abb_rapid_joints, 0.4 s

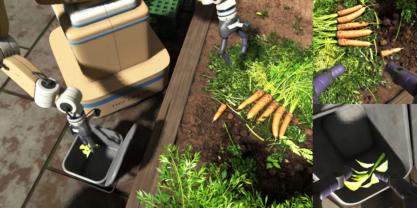R joints 31 22 -36 80 -23 -63 42, 458 -256 226, 32 -7 -95, 91 30 28, 33, tips 0 -27 146, 0 22 146. L joints 16 6 5 124 -1 -91 98, 467 354 435, 51 14 -85, 20 -98 -4, 60, tips 0 39 146, 0 -38 146. Torso joints 96. Camera 858 -175 1128, -43 22 -87, 46 89 0
T_ROB_R: MoveAbsJ [31.0,21.6,-36.5,79.6,-22.9,-62.5,41.9], vmax, fine, tool0;
T_ROB_R: g_MoveTo 32.9;
T_ROB_R: Set_thumb [0.0,-27.1,145.7];
T_ROB_R: Set_index [0.0,22.4,146.3];
T_ROB_L: MoveAbsJ [16.3,6.1,5.3,124.2,-1.0,-91.4,98.3], vmax, fine, tool0;
T_ROB_L: g_MoveTo 60.1;
T_ROB_L: Set_thumb [0.0,38.6,146.1];
T_ROB_L: Set_index [0.0,-38.2,146.2];
Set_torso [95.9];

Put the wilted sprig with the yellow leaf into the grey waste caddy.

T_ROB_R: MoveAbsJ [41.8,13.4,-43.9,46.7,-12.9,-42.9,34.8], vmax, fine, tool0;
T_ROB_R: g_MoveTo 18.1;
T_ROB_R: Set_thumb [0.0,-22.1,144.7];
T_ROB_R: Set_index [0.0,15.4,145.2];
T_ROB_L: g_MoveTo 60.3;
T_ROB_L: Set_thumb [0.0,39.1,146.1];
T_ROB_L: Set_index [0.0,-38.6,146.0];
